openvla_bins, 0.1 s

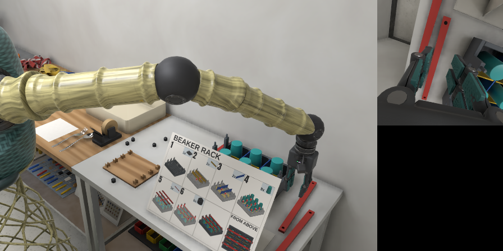R 366 207 1222, -2 87 50, -80 -31 51, 38. Camera 926, 2 -87 -50

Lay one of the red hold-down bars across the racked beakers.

131 129 135 128 128 128 63
